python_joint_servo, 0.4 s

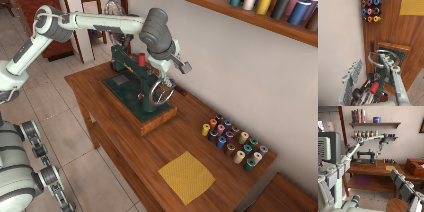R joints 66 39 -9 105 -48 80 -7, 422 -106 428, -12 99 -7, 97 10 -20, 116. L joints -28 140 7 49 -73 97 -10, 483 697 322, -20 53 -82, 20 -80 -57, 58. Torso joints 231. Camera 848 309 682, -53 48 -70, 64 77 5
right.servo_j([1.150, 0.680, -0.157, 1.836, -0.836, 1.389, -0.127])
right.gripper.move(0.116)
left.servo_j([-0.494, 2.449, 0.124, 0.850, -1.281, 1.689, -0.176])
left.gripper.move(0.058)
torso.move(0.231)

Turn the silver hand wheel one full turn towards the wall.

right.servo_j([1.150, 0.679, -0.156, 1.836, -0.835, 1.389, -0.128])
left.servo_j([-0.709, 2.450, 0.146, 0.703, -1.269, 1.654, -0.396])
